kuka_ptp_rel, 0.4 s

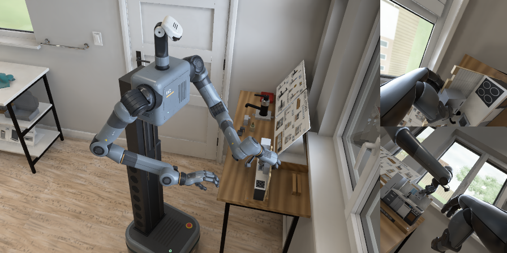R joints -35 26 -30 114 -12 12 16, 398 -109 1034, 61 37 -70, 61 36 71, 63, tips 17 7 124, 27 86 125, 6 86 125, -16 86 121. L joints 28 14 -44 80 -17 -93 52, 594 156 1050, -11 46 -88, -96 -29 -3, 36, tips 17 -18 123, 26 -71 125, 6 -71 124, -14 -43 57. Torso joints 905. Base. Camera 885 -1121 2240, -41 68 -61, 85 53 2

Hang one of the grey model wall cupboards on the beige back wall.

R: GRIP(63.0)
L: PTP_REL {A1 0.06, A2 -0.01, A3 0.01, A4 -0.17, A5 0.04, A6 0.11, A7 0.02}
L: GRIP(37.2)
L: SET_thumb({thumb_x -1.8, thumb_y 13.7, thumb_z 2.0})
L: SET_index({index_x 0.4, index_y -6.7, index_z 1.1})
L: SET_middle({middle_x 0.0, middle_y -7.5, middle_z 2.2})
